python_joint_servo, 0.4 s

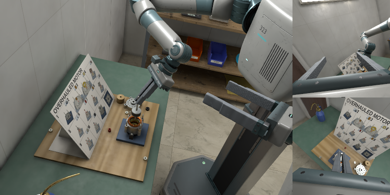R joints 79 40 -105 140 -144 90 105, 509 -158 1044, 54 1 -84, 1 -100 0, 6. L joints 30 27 24 143 -85 85 -15, 460 189 1391, 48 -87 -7, -85 -45 -27, 128. Torso joints 876. Base. Camera 840 540 1783, -34 -65 -68, -93 35 13
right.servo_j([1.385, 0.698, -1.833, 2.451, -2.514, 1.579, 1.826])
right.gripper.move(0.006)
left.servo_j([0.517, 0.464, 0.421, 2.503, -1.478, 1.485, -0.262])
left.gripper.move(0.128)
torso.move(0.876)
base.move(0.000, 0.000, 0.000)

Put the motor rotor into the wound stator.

right.servo_j([1.362, 0.699, -1.844, 2.440, -2.545, 1.571, 1.823])
right.gripper.move(0.000)
